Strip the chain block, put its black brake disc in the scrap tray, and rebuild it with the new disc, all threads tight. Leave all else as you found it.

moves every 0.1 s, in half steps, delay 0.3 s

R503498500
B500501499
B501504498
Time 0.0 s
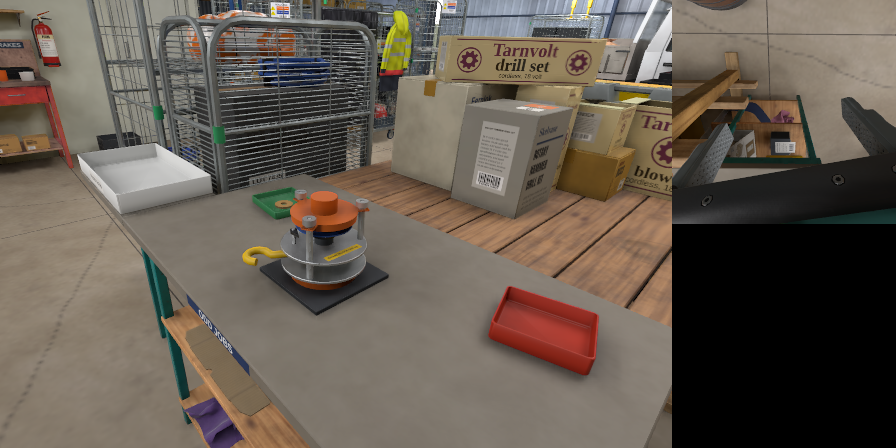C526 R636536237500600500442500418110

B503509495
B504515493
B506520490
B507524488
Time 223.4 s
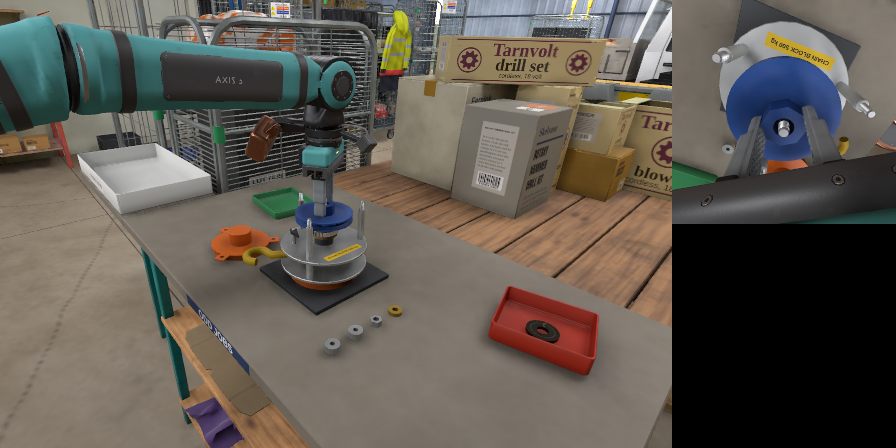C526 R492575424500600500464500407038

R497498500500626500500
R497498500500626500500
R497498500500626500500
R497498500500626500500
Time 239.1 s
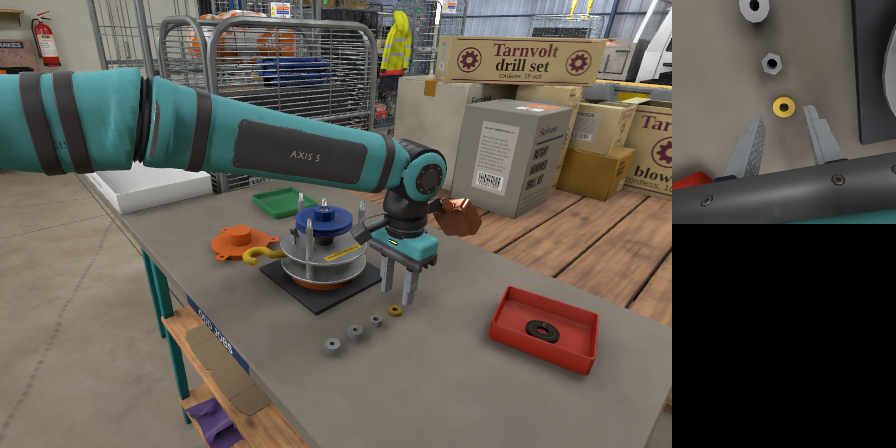C526 R526603393500600500435500576040

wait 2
R497510500
R497528500
R498540501
R498538501
R497524500
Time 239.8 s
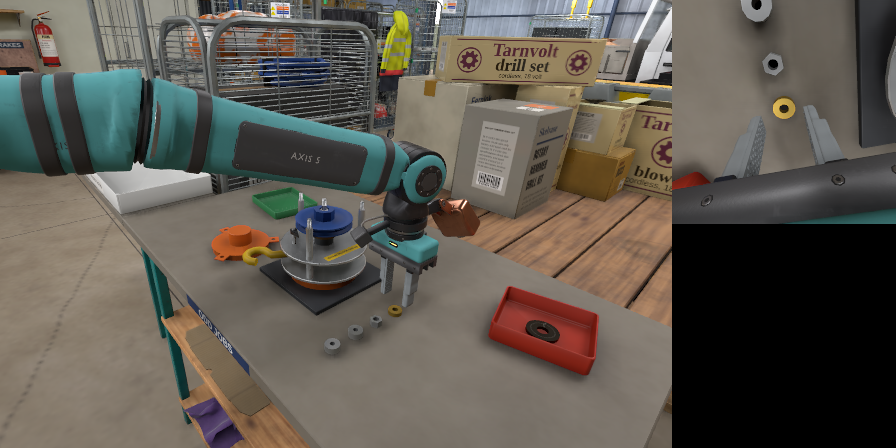C526 R526604393500600500435500576040

R496510498
R497500500
R498498501502500499460
hold
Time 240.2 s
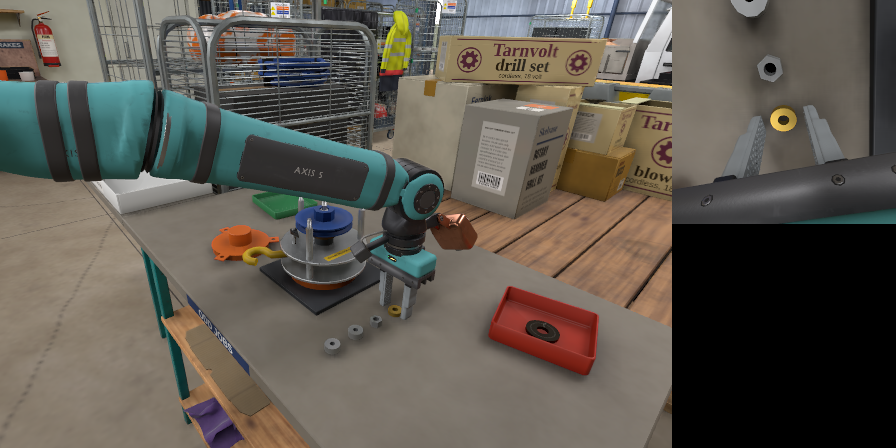C526 R526611393500600500435500576040

hold
hold
hold
hold
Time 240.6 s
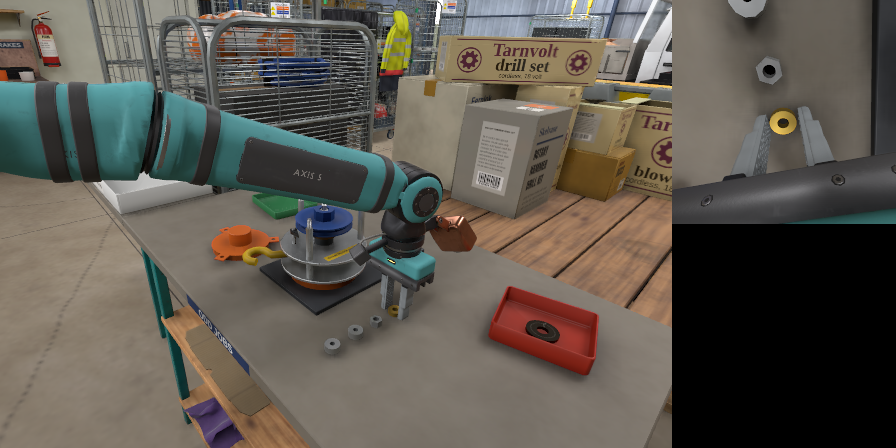C526 R526611393500600500435500576025

R497474500
R496450501
R490424506
R482416513
R474412522
R466412528
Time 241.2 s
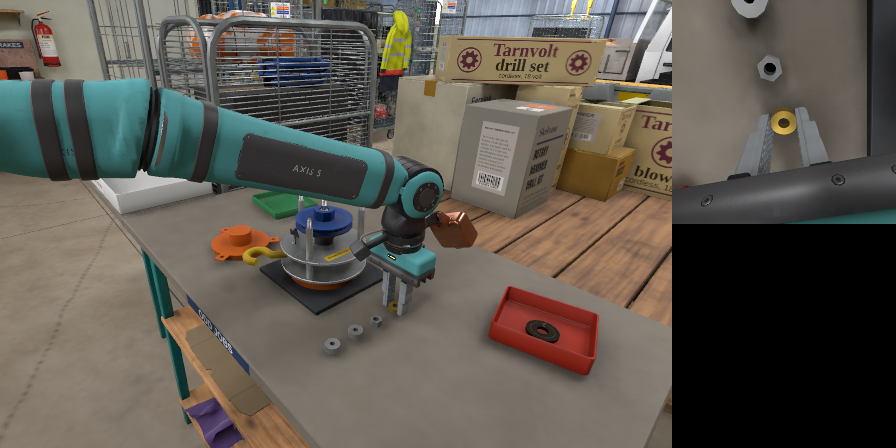C526 R526608393500600501435500576024

R457412536
R452412543
R443414550
R435414557
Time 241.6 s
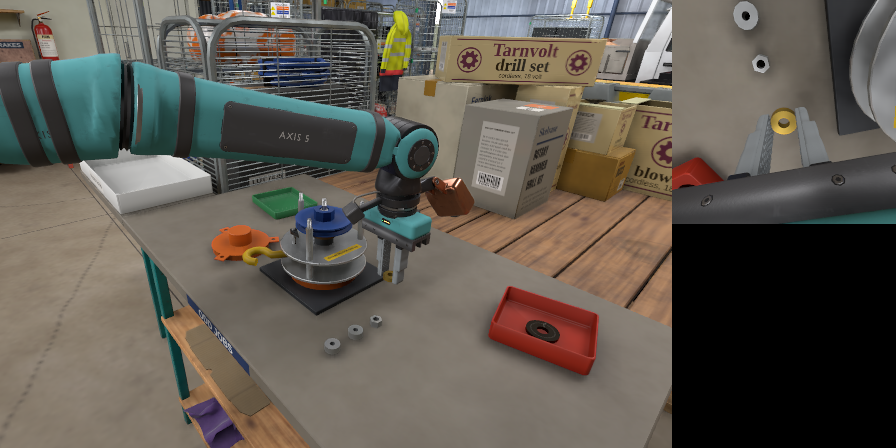C526 R522593397500600500435500576024

R426414564
R421414568
R421426568
R428442563
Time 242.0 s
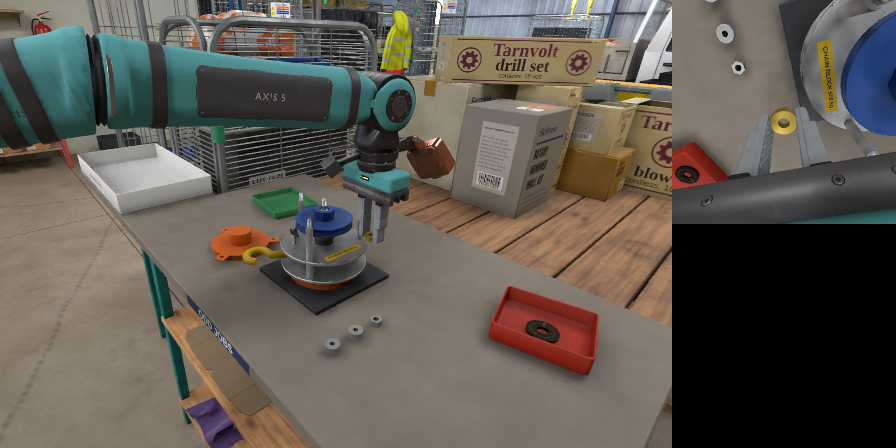C526 R513577405500600500435500576024

R440468553
R452492540
R471516524
R483528511
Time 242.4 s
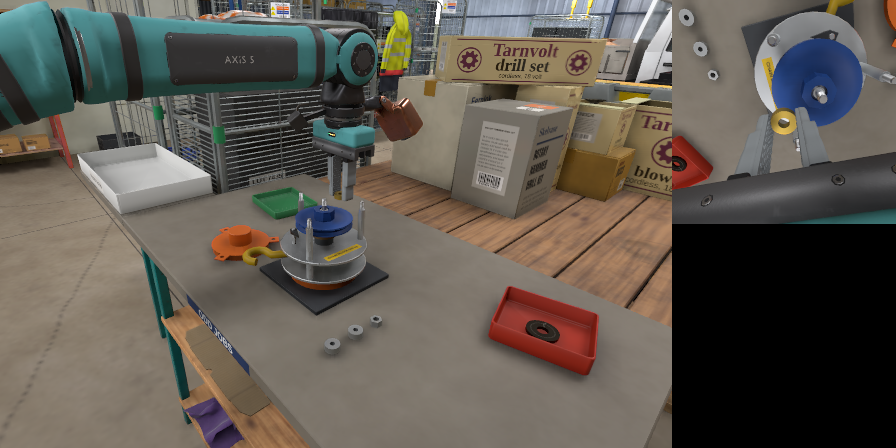C526 R499563418501600500435500576024

R493524504
R497512500500500500500
hold
hold
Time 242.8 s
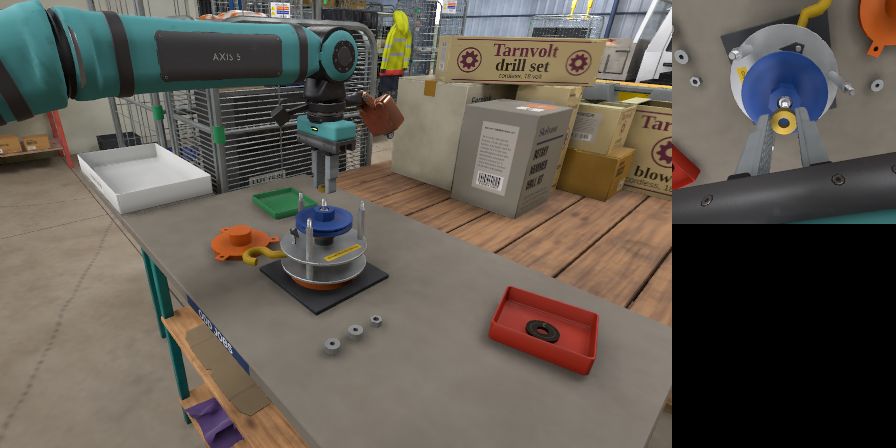C526 R493565424500600500435500576024

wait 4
R500498497
hold
hold
hold
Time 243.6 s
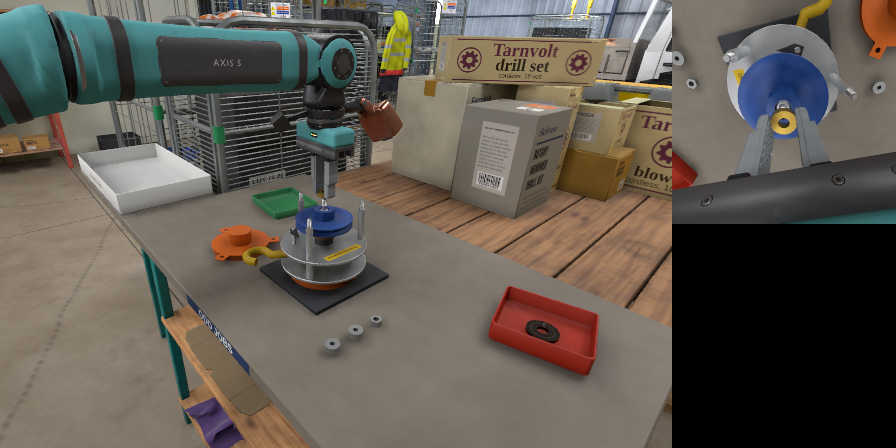C526 R492567424500600500434500576024

R499508498
R497516497
R497516497
hold
hold
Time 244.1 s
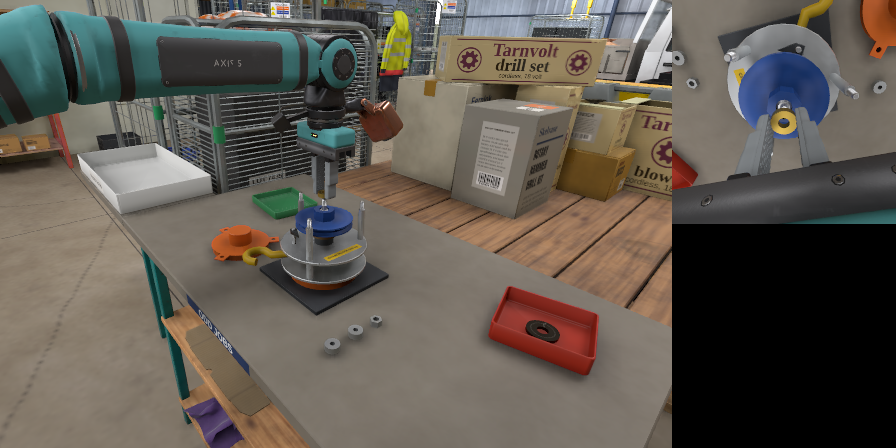C526 R493567424500600500434500576024

hold
R499514498
R499528498
R499526498
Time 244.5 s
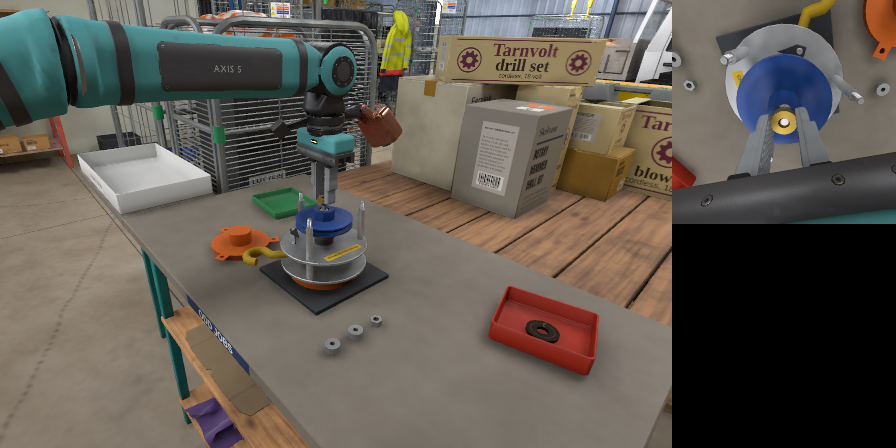C526 R493569424500600500434500576024

R499512498
hold
hold
R499498498500500500516
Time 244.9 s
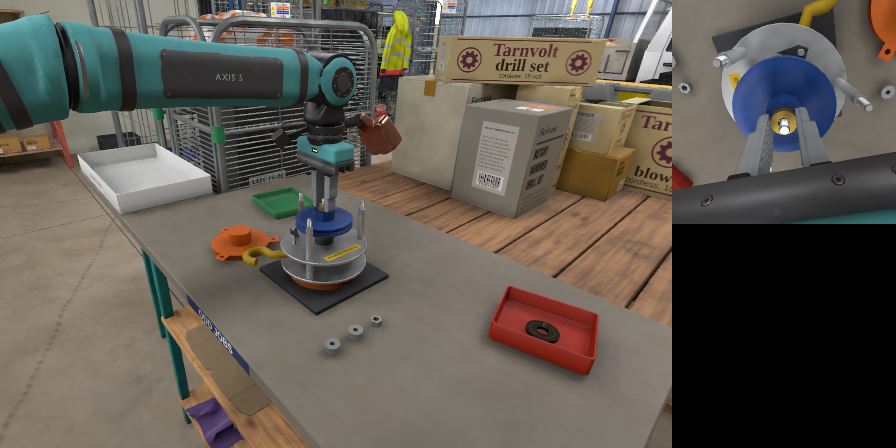C526 R493573424500600500434500576024

hold
hold
hold
R499486498
R499468498
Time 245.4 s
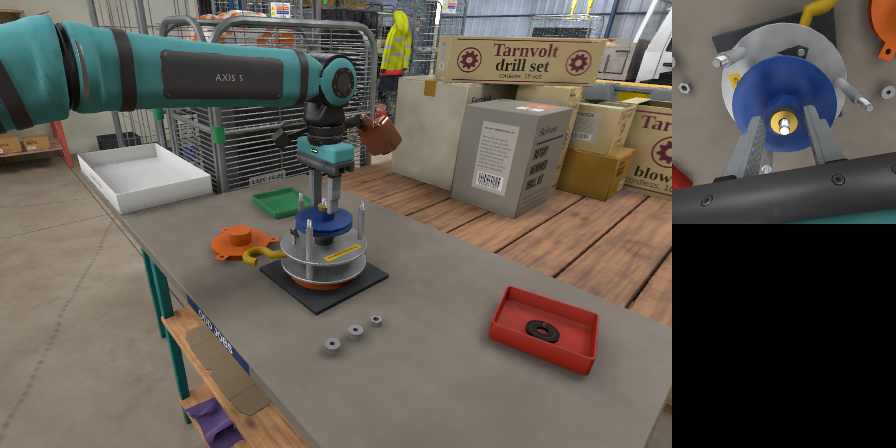C526 R493574424500600500435500576040

R502450493
R506446485
R515452474
R520468462
R529488450500500500496
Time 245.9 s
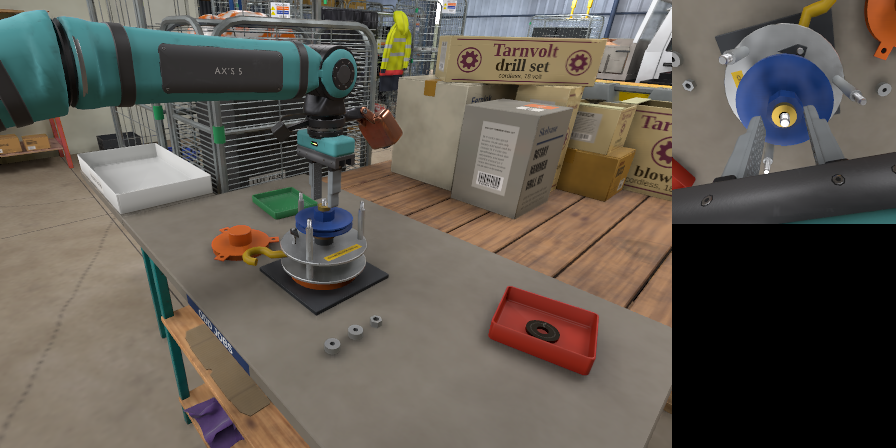C526 R493569423500600500434500576040

R537506438
R544524427
R550538419
R550552417
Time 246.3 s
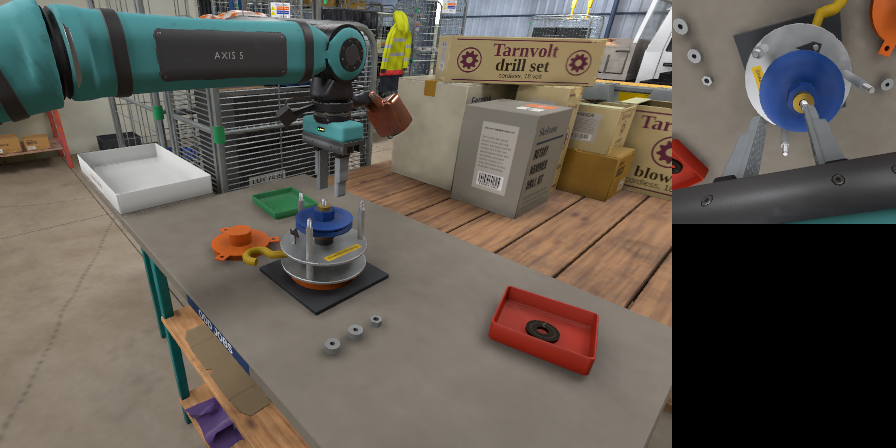C526 R497563417500600500435500576036

R549558418
R544564424
R539566434
R534570443
